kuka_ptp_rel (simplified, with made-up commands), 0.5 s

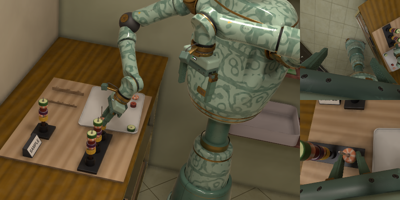R joints 46 47 -97 101 38 -79 -49, 396 -280 119, 45 -22 -86, -44 -90 0, 31. L joints 128 43 -112 104 151 -107 90, 409 211 560, 0 0 -100, 0 -100 0, 110. Torso joints 601. Base. Camera 1271 1033 1254, -54 -64 -54, -80 58 12

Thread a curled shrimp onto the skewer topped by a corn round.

R: PTP_REL {A1 -0.30, A2 0.08, A3 -0.06, A4 0.28, A5 -0.32, A6 -0.18, A7 0.38}
R: GRIP(25.8)
